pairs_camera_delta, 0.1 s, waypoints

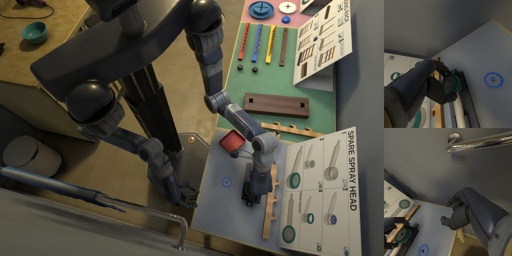R 11 251 827, 80 39 46, -18 89 -43, 17, tips 15 24 124, 15 70 126, 6 43 74, -10 40 67, -22 39 59. L 246 245 929, 8 44 89, 5 -90 44, 51, tips 15 -12 124, 24 -79 125, 6 -78 125, -10 -42 56, -22 -42 51. Base. Camera 1009, -8 -45 -89

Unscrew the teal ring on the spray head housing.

R: position x=+0 y=+0 z=-1 rotation rx=+0.2 ry=+0.0 rz=-0.5 thumb thumb_x=+0 thumb_y=+0 thumb_z=+0 index index_x=+0 index_y=+0 index_z=-1 middle middle_x=+0 middle_y=+0 middle_z=+0 ring ring_x=+0 ring_y=+0 ring_z=+0 little little_x=+1 little_y=+0 little_z=+0 | L: position x=-1 y=+0 z=-2 rotation rx=-3.7 ry=-16.7 rz=-33.3 grip=-15 thumb thumb_x=+2 thumb_y=-20 thumb_z=-3 index index_x=-1 index_y=+10 index_z=-1 middle middle_x=+0 middle_y=+11 middle_z=-3 ring ring_x=-1 ring_y=-2 ring_z=-1 little little_x=+1 little_y=+1 little_z=+1 | base forward=+1 left=+0 turn_left=+0.0
